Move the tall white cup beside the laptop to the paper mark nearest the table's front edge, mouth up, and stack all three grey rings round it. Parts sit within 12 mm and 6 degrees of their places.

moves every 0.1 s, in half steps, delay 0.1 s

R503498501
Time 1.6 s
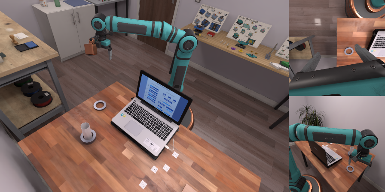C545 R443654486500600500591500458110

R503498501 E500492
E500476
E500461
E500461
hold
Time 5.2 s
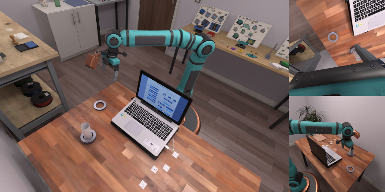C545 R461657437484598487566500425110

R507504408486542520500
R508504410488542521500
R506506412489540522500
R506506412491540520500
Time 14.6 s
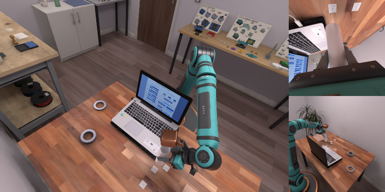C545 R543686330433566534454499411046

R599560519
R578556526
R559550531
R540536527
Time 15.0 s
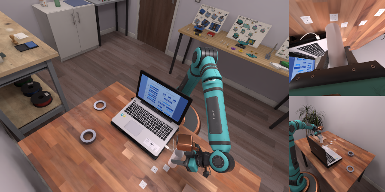C545 R561695332433566534454499411046

R524524521
R511512512
hold
hold
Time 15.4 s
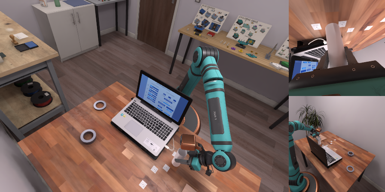C545 R567701335434567534454500411046

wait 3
R497498503
R495498503
hold
hold
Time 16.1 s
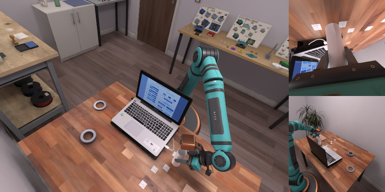C545 R566701335434567534454500411046

hold
R504498509
R509502520
R518508539
R524514554500502498500
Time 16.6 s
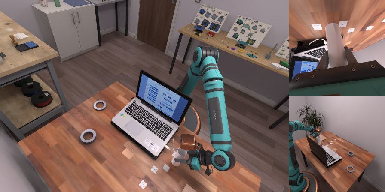C545 R567701336434567534454500411046

R526518562
R524520562
R516524547
R509528533
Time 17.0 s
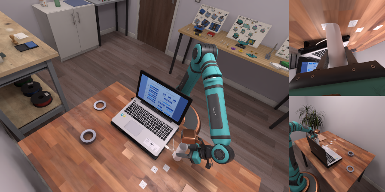C545 R571704346434567534454500411046

R502526516
R500518508
R499508504
hold
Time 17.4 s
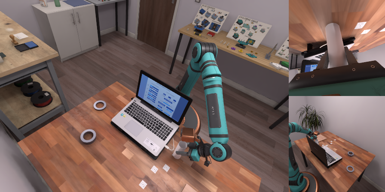C545 R572709350434567534453500412046

hold
hold
R499498502500500500529
hold
hold
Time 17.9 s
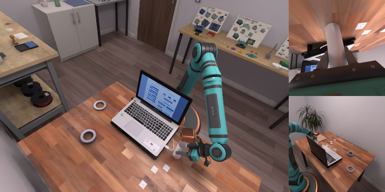C545 R572710350434567534453500411054

hold
R504494499500500500535
R510488497
R518472491
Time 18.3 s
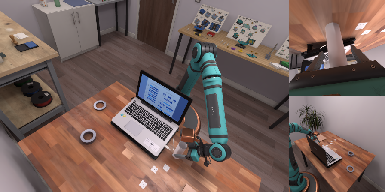C545 R572710350434567535453500412096

R528452489
R531428486
R528408487500498500500
R511400493
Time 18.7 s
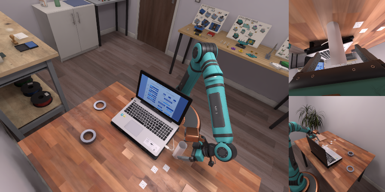C545 R576703348434567535454500411110

R492398500
R467406508
R444414516
R419428522
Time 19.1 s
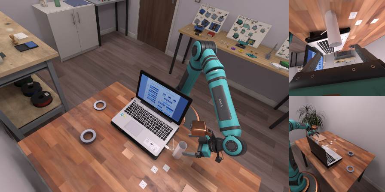C545 R576686347434567534454500411110

R397442526
R382458530500498502500
R374472532
R370486533
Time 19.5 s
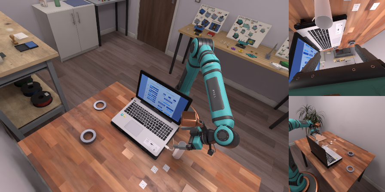C545 R561676350434567534454501411110

R368496533
R367510531499498502500
R367520529
R368528526499496502500
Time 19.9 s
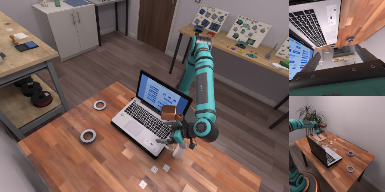C545 R538674355434567534455501411110

R370534523
R371540518
R373544517
R374548513500498502500
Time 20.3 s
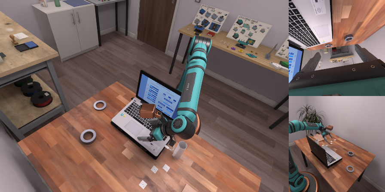C545 R516680359434567533456500410110

R374548513
R376550512
R376552512
R376554512
